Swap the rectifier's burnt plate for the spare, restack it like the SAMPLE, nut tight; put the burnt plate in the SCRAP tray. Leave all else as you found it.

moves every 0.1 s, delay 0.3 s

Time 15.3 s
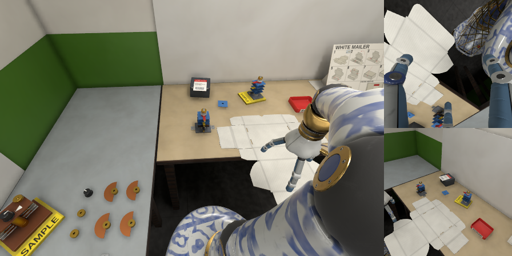C548 R577626326500600500403500475142t500418647i571541647m429541647e536534261 E485547

hold
B503500500
B511500500
B522500500
B532500500
B539500500
B542500500
B541500500
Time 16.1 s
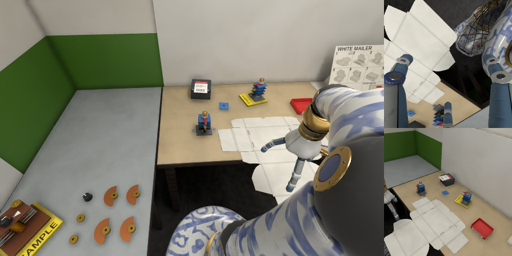C548 R577626326500600500403500475142t500418647i571541647m429541647e536534261 E485547

B536500500
B529500500
B519500500
hold
hold
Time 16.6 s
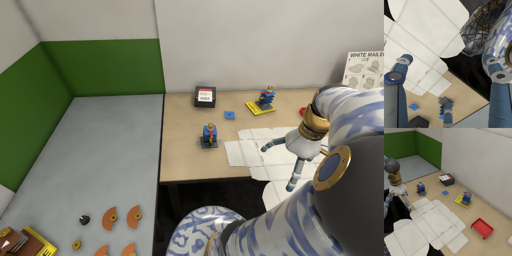C548 R577626326500600500403500475142t500418647i571541647m429541647e536534261 E485547

hold
R495500506500503500500t500505500i495497500m505497500 B501500500
R489500513500506500500t500511500i491495500m509495500
R481500522500509500500t500511500i490494500m510494500
R475500529500513500500t500509499i491495499m509495499
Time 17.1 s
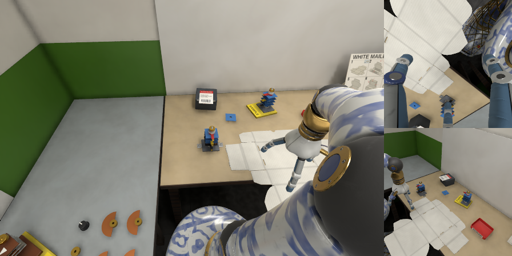C548 R576626327500600500403500476142t500420647i569540647m431540647e536534262 E485547

R470501534500515500500t500507500i491495500m509495500
R469501536500516500500t500505500i490494500m510495500
R468502535501516500500t500506500i490494500m510494500
R469502535501516501500t500507500i490494500m510494500
R469502536501516501500t500508500i490494500m510494500
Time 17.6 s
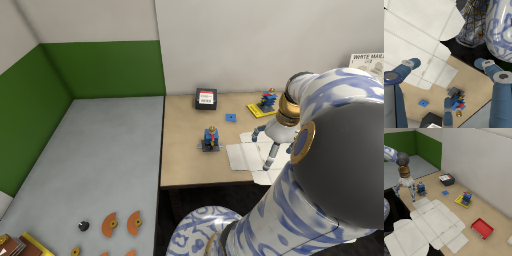C548 R563626342501600499400501500110t500435647i554531647m446531647e534534272 E485547

R469502536500516500500t500508500i490494500m510494500
R469503535500516500500t500508500i490494500m510494500
R469504535501516501500t500508500i489494500m510494500
R470505536501516501500t500508500i489494500m511494500
R470505536501516500500t500511500i489494500m511494500
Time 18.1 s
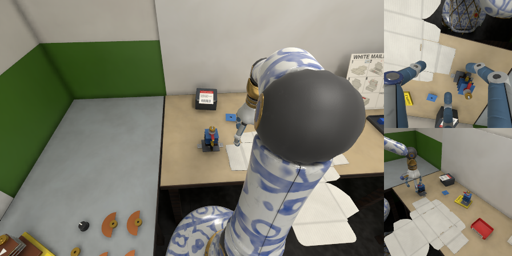C548 R546628361501600499404501529079t500447647i538522647m462522647e528536287 E485547

R470507534501516500500t500512500i495497500m505497500
R472507530501514500500t500512500i495497500m505497500
R480507523501511500500t500512500
R488506515501507500500t500504499i493496498m507496498
R494503508501504501500t500515494i480488490m521488490
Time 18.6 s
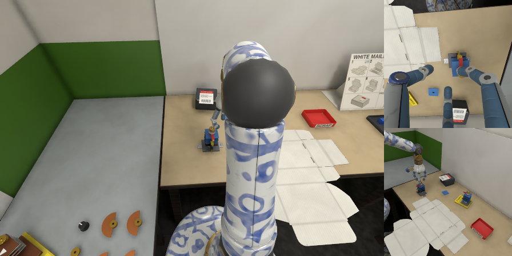C548 R530631379501600499416501555049t500463647i526515647m474515647e521541303 E485547

Rt500503500i501500500m499500500
Rt500508499i494497498m506496498
Rt500496503i511506505m489506505
Ri507504503m493504503
hold
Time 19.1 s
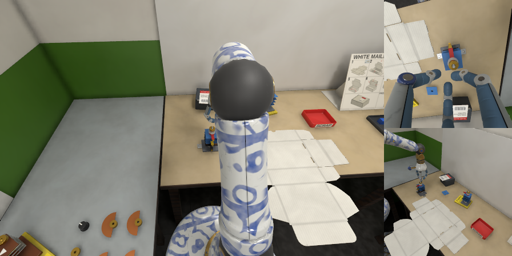C548 R527632383500600500421500561026t500475645i517509644m483509644e519543306 E485547

R497500498
R492500495
R490503494
R492507496
R496511499
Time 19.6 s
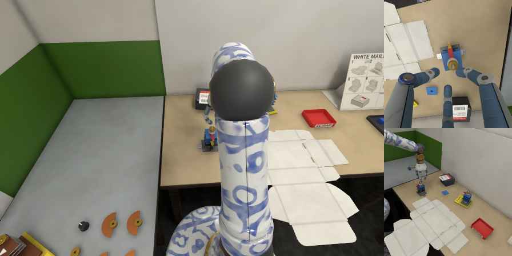C548 R525633382500600500421500561038t500472647i523513647m477513647e519543305 E485547

R499513499
R500514499
R500514500
R500513500
R500512500
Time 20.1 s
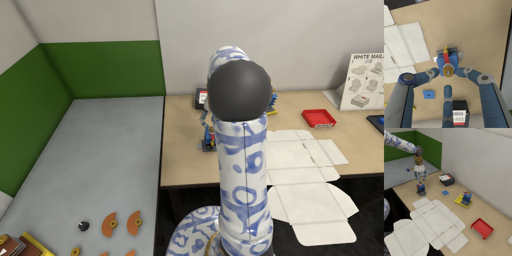C548 R523638381500600500420500561038t500472647i523513647m477513647e518543306 E485547

R500508500
R500504500
R500501500
hold
Rt500505500i495497500m505497500
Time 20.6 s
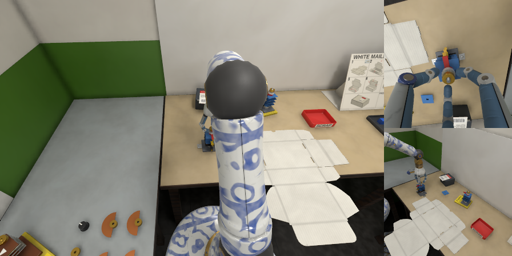C548 R523644381500600500420500561038t500472647i523513647m477513647e517545308 E485547

hold
Rt500505500i495497500m505497500
Rt500505500i495497500m505497500
Rt500505500i495497500m505497500
Rt500505500i499499500m506497500
Rt500501500i497499499m502499499
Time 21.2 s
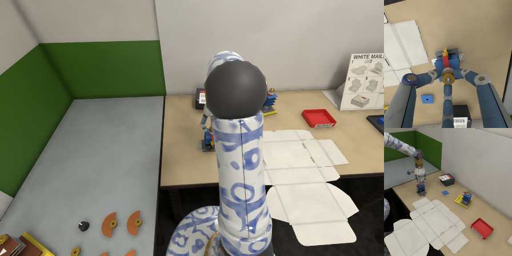C548 R523644381500600500420500561026t500479647i518510647m482510647e517545308 E485547

Rt500506497i490494495m509495495
Rt500511494i483490491m515492491
Rt500512494m515491491
R499499500500495500500t500511495i483491491m515492492
R497499502500488500500
R496499502500483500500i484491491m515493492e498501501
R497499501500481500500i484490491m516494492
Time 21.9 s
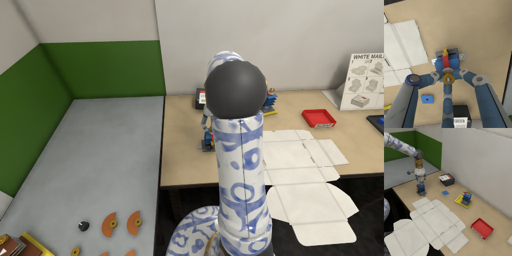C548 R523644381500600500419500558019t500482646i516509647m485508646e517545308 E485547

R497499501500480500500t500514493i483489490m519495490
R498499501500479500500t500516492i483487489m522496489
R498499500501479500500t500517491i483486488m524497488
R498499500501479500500t500517492i484484488
R498499500500480500500t500516492i485483488m525499488
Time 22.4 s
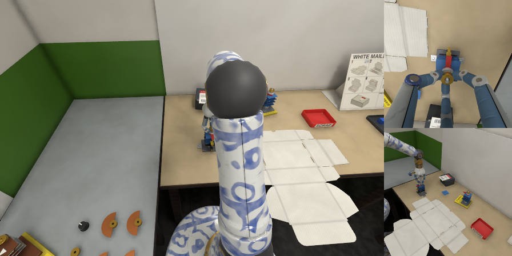C548 R522644381501600500404501529019t500481646i513511646m483503646e518545309 E485547

R498499500500480501500i486481489m526500488
R498499500500479501500i488479489m526501488
R498499500500479500500
R498499499500479500500i491478489
R499499498500479500500
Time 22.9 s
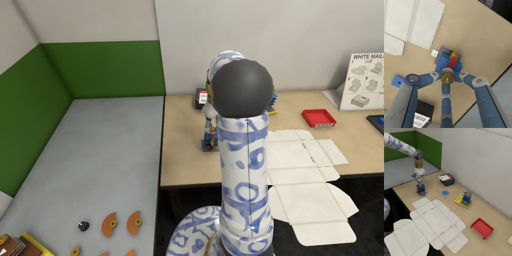C548 R522644381500600500400500493019t500480647i510512646m485506646e520544308 E485547

R500499497500483500500t499518491i491476488m520498490
hold
Ri491474488m520500490
hold
hold
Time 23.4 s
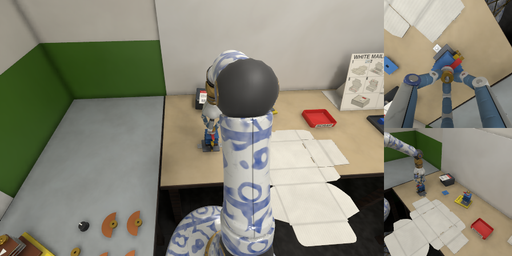C548 R522644381500600500406500465018t500480647i510513646m487504645e521544308 E485547

R502499498t500510496i495487495m509498496
R503499499500503500500t500501500i499500500m501500500
R504499499500522500500t500499500i501500500m500501500
R503499499500543500500t500498500i502500500m500501500
R502500499500553500500t500497500i503500500m499500499
R501500499500556500500t500497500m499499499e487502500
R501500500499556499500t500496500i507501500m494503499
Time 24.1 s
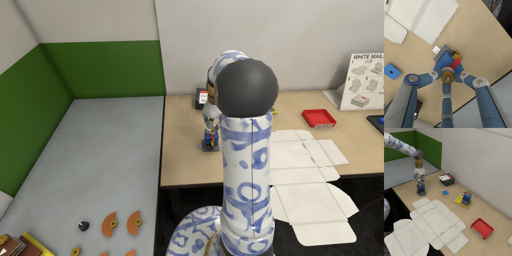C548 R522644381500600500400500496023t500478647i511515646m484507647e521544308 E485547

R500499500499555499500t500499500i507499500m495504499
R501500500500555500500i507498500m495505500
R501500500501556500500m498503501
R500500500500556500500i502499500m500501501
R500500500500556500500
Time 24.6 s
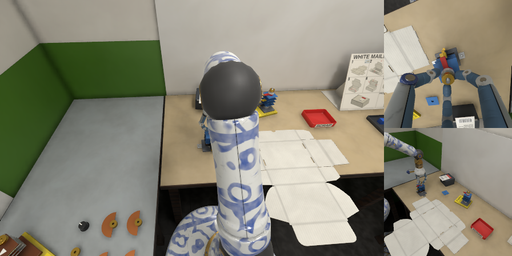C548 R523643381500600500444500583033t500475647i519514646m478511646e515545308 E485547

R500500500500555500500m501500500
R501500500500555500500e484505501
R500499500500555500500
R500499500500555499500
R501500500500556499500
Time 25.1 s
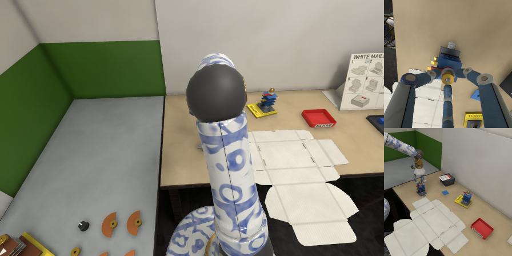C548 R523644381500600500541500591034t500475647i521513646m478512647e508547309 E485547

R501501500500556500500
R500500500500555500500
R500500500500555500500e482509502
R500500500500555500500
R500500500500555500500
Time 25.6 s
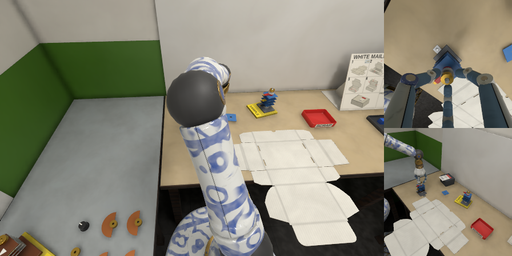C548 R523643381500600500599500513034t500475647i521513646m478512647e501550309 E485547

R501500500500556500500
R501500500500556499500t500504500i498498500m503499500
R500500500499555500500t500506500i496497500m504498500e479516505
R500500500500552500500t500506500m504498500
R500500500500533500500t500506500i496497500m504497500
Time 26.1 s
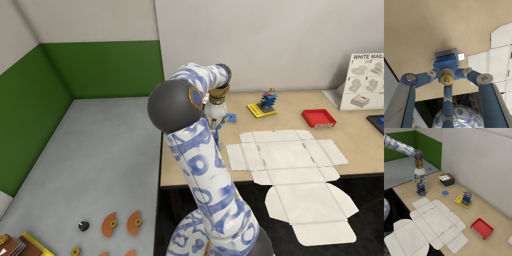C548 R523643381500600500563500423033t500476647i521513646m479512647e491556311 E485547

R500500500500512500500t500501500i496497500m500499500
R501500500i496498500
Rt500500499i496498500
Rt500504498i499499499m503498498
Rt500508497i495497497m508496497
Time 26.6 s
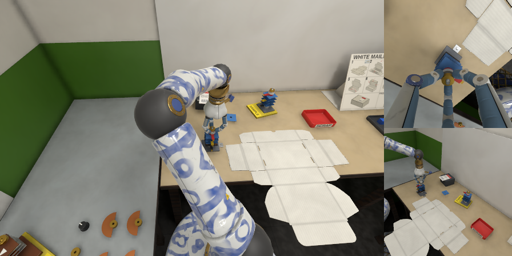C548 R523643381500600500519500402023t500481647i515508647m481511647e486560312 E485547

R500500500500488500500i494497496m509495496
R500500500500466500500t500508497i493496496m509495496
R500499499500449500500
R500499499500444500500i495494497m511498496
R500499500500444500500i496492497m511500497
R500499499500443500500i497490497m511500497
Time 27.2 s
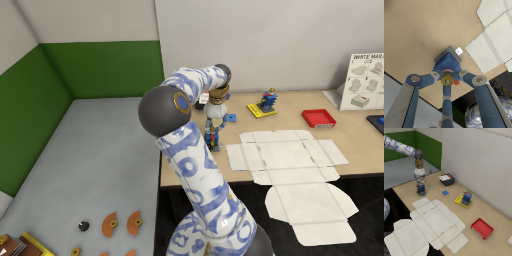C548 R523644381500600500558500418021t500482647i512511646m481508646e490557311 E485547

R500499498500443500500t500510496i495492496m514500495e517490497
R501499499500443501500t500511495i493490495m515501495
R500499500500443501500i494488495m510499496
R501499499500443500500i496485495
R501499499500443500500i497484495
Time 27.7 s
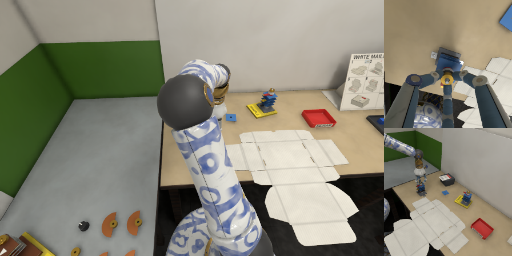C548 R523643381500600500600500507020t500481647i511512646m484509646e500550309 E485547

R500499500500443500500
R500499500500443500500m505496497e512496499
R500499500500444500500m503495498
R500499500500444500500
R500499500500444501500
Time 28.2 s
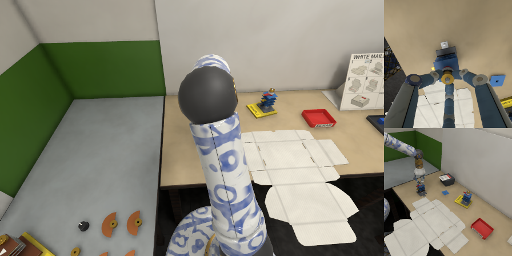C548 R523643381501600500545499589019t500481647i515509646m488511645e508547308 E485547

R500499499500443501500
R500499499500443500500
R500499499500444500500
R500499499500444500500i491488494m502495498
R500499499500444500500
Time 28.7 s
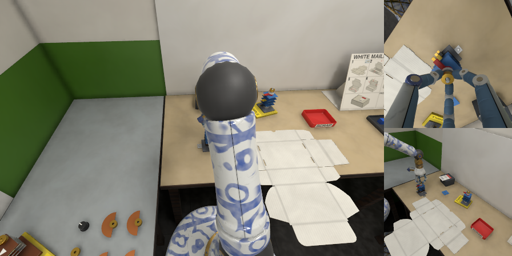C548 R523643381500600501446500584020t500481647i516509646m487511645e515545308 E485547

R501499499500444500500e506499500
R501499500500443500500
R501499500500444500500
R501499500500444500500m502495499
R501499500500444500500
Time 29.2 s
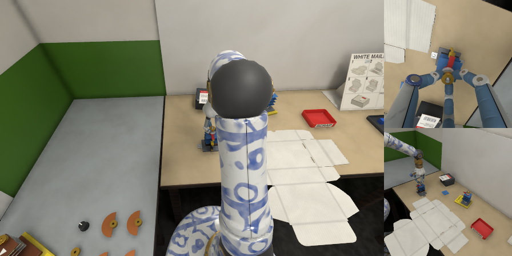C548 R523643381500600500400500497020t500481647i515509646m486510645e520544308 E485547

R501499501500456500500
R501499501500478500500
Rt501512495i491488494m501494498
hold
hold
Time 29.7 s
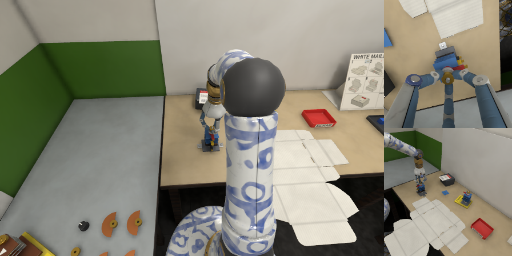C548 R523643381500600500433500426020t500482647i515509646m486510646e524544308 E485547

Rt500506497i495494497m501497499
R500499500500505500500t500499500i500499500m501500500
R500499500500524500500i501500500m500501500
R500500500500544500500t500498500i502500500m499501500
R500500500500555499500t500498500i502501500m498500500
R500500499500557499500t500497500i502501500m497500500
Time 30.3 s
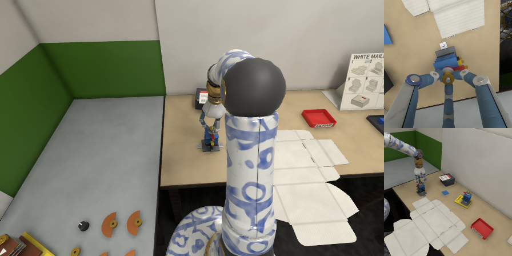C548 R523643381500600500424500435022t500481647i516511647m485512646e523544308 E485547

R499500499500557500500t500495499i505503499m495502500
R500500500500556500500i504502499m496501500e488501500
R500500500500556500500i503501500m497500500
R500500500500556500500t500499500
R500500500500556500500t500501500m499500500
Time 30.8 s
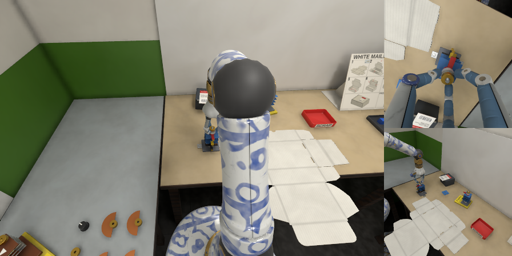C548 R523643381500600500405500531033t500475647i521513646m480513646e518544308 E485547

R500500500500557500500t500501500
R500500500500557500500
R500500499500556500500e485504500
R500500500500556499500
R500500500500556499500
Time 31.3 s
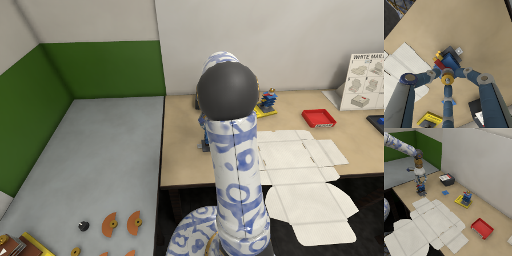C548 R522643381500600500478500597034t500475646i522513647m479513646e513545308 E485547

R501500500500556500500
R500500499500556500500
R500500499500556500500
R500500500500556500500
R500500500500556500500e481508502
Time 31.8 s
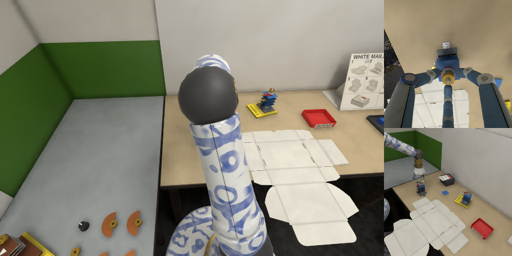C548 R522643381500600500572500570034t500475646i522513647m479513646e506547308 E485547

R500500500500556500500
R500500500500556500500
R500500500500556500500
R500500500500556499500
R500500499499557499500t500502500i498499500m502499500
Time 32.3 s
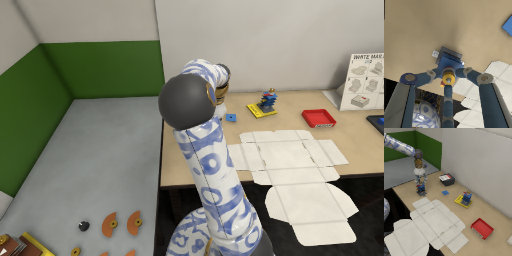C548 R523643381500600500597500475034t500475646i522513647m479513646e497552309 E485547

R500500500500556500500t500505500i496498500m504498500e479516504
R500500500500552500500i496497500
R500500500500533500500t500505500i496497500m504497500
R501500500500513500500t500499500i496497500m504497500
Rt500499500i499500500
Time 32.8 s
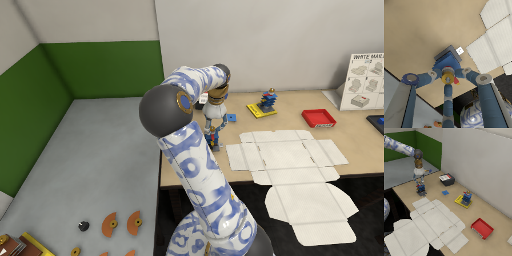C548 R522643381500600500530500404027t500479647i519511647m482511646e487558311 E485547

Rm504498500
R499500500500495500500t500503499i497498499m502499499
R500500500500476500500t500506498i492496497m506497497
R500500500500456500500t500507497i490495496m507496496
R500500500500446500500i491494495
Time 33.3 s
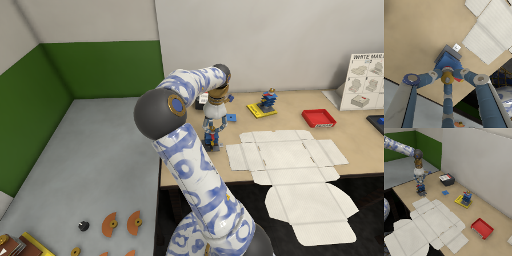C548 R522643381500600500521500402023t500479647i518510647m485509647e486559311 E485547

R499499500500444500500t500507497i491493495m508496496
R500499500500444500500t500508497i490492494m509495495
R500499500500443500500i489492494m510495495e517490497
R499499500500443501500
R499499500500444501500
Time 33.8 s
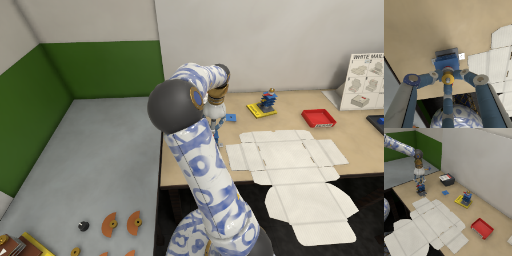C548 R523643381501600500590499457021t500481646i516510646m486508646e495552309 E485547

R499499500500444501500
R499499500500443500500
R499499499500443500500
R499499499500444500500
R499499499500444501500e511496499
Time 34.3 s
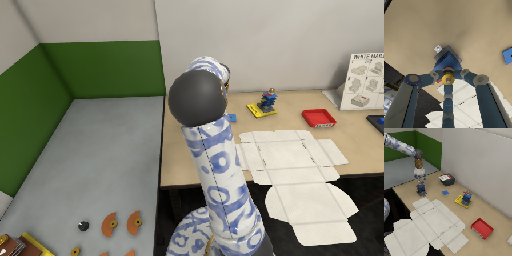C548 R523643381501600500583499556020t500481646i516510646m486509646e505548308 E485547

R499499499500444501500
R499499499499444500500
R499499499499443500500
R499499499500444500500
R500499499500444501500
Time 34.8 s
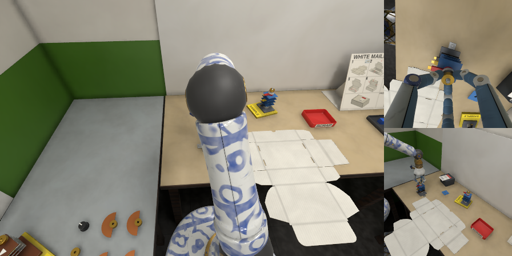C548 R523643381501600500495500600020t500482646i515511646m485509646e511546308 E485547

R500499499500444500500
R500499499499443500500i491491495m512496494
R500499499499443500500
R500499500500444500500
R500499499500444501500
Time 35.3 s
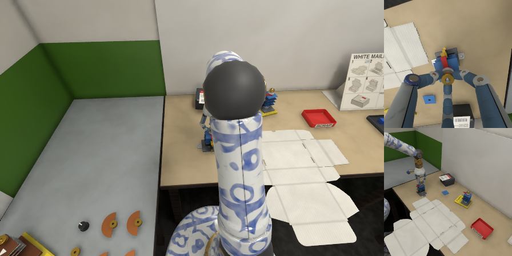C548 R523643381501600500412500547020t500481646i515510646m485508646e518544308 E485547

R500499499500444500500e506499500
R501499500500443500500
R500499500500447500500
R501499500500467500500
R500499500500488500500
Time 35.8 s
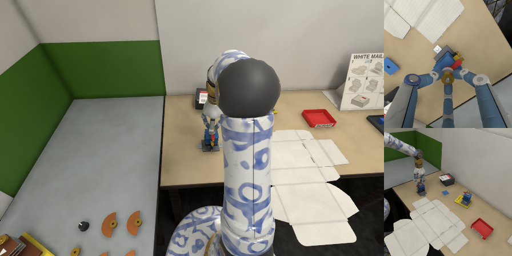C548 R523643381501600500414501448020t500481646i516509647m486509646e522544308 E485547

R500499500500498500500i489493494m510495495
Rt499505498i492495496m507497497
Rt500504499i494496497m505498498
Rt500501499i498498499m502499499
R500499500500505500500t500499500i501500500m500500499
R500499500500524500500i501500500m499501500
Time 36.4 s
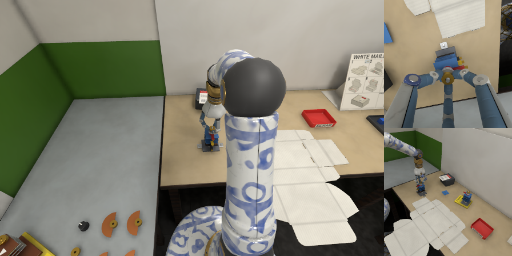C548 R522643381501600500433501425021t500481646i516510647m486509646e524544308 E485547

R500499500500544500500t500498500i501501500m499501500
R500500499500554500500t500497500i502501500m498501500
R501500499500556500500t500496500i503502500m496501500
R500500500500556500500t500498500
R500500500500556500500i503501500m497501500e488502500
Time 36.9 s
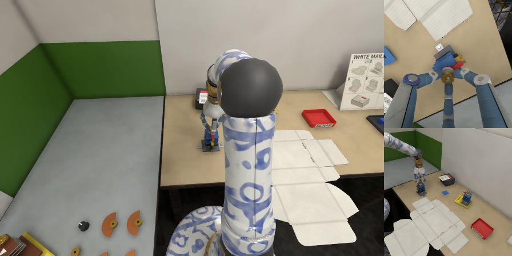C548 R522643381501600500405501470026t500478646i518511647m484511646e522544308 E485547

R500500500500557500500m498501500
R500500499500556500500t500499500m498501500
R500500500500556500500
R500500500500556500500
R500500500500556500500
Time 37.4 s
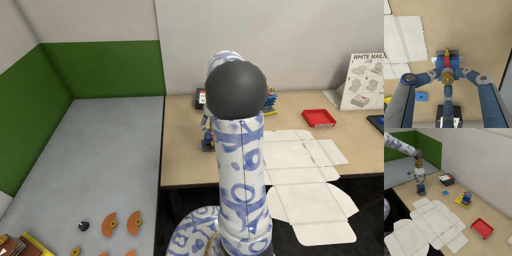C548 R523643381500600500425500566033t500476646i522512647m480512646e516544308 E485547

R500500500500557500500e486503501
R500500500500557500500
R500500500500556500500
R500500499500556500500
R500500499500556500500
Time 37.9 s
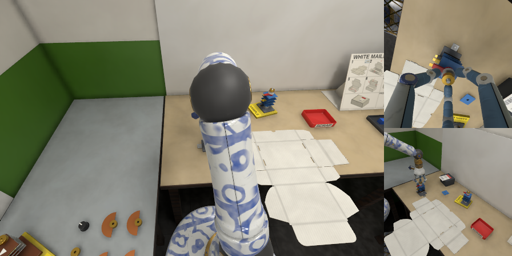C548 R523643381500600500518500598034t500475646i522512647m479513646e510546308 E485547

R500500500500556500500e483507501
R500500500500556500500
R500500500500556500500
R500500499499556500500
R500500500499556500500
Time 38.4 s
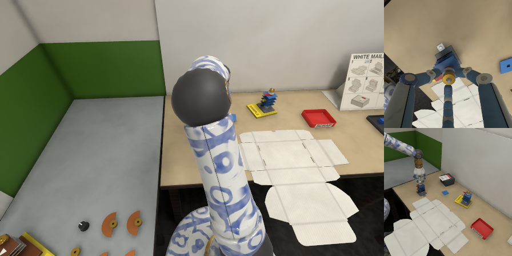C548 R523643381500600500594500535034t500475646i522512647m479513646e503549308 E485547

R500500500500557499500
R500500500500556499500e479512502
R500500500500556500500t500503500i496499499m501499500
R500500500500556500500t500505500i494497499m503498500
R500500499500552500500
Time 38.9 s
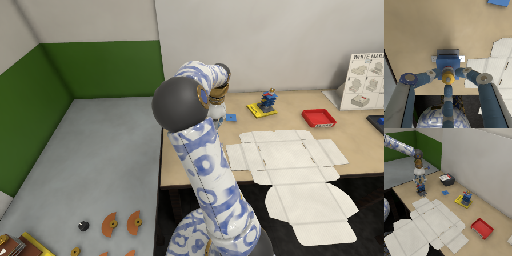C548 R522643381500600500578500438034t500475646i522512647m479513646e493554309 E485547

R500500500500534500500t500505500i496498500m503498500
Rt500499500i501500500m503498500
Rt500499500i500501500m503498501
Rm503498501
R500500499499496500500m504498500
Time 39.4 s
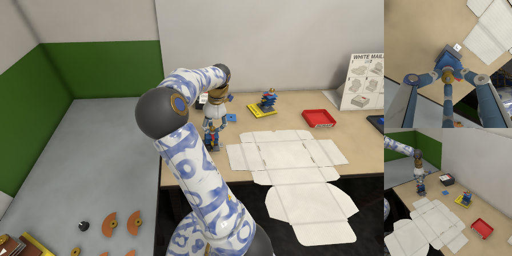C548 R522643381500600501519501402025t500479647i518510647m482510646e487558310 E485547

R500500499500477500500m505497500
R500499500500456500500m505497500e512490497
R501499500500446500500t500504499i497498499m504498498
R501500501500444500500t500507498i492495497m508497495
R501500501501444500500t500509496i489492494m512495492
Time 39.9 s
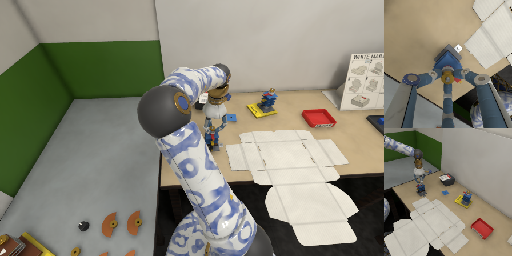C548 R522643381500600500549500413024t500478647i518511647m485507648e490556310 E485547

R500499501501444500500
R499499501500444500500i491492495
R499499501500444501500
R499498500500444501500m512494494e515493499
R499498500500443500500
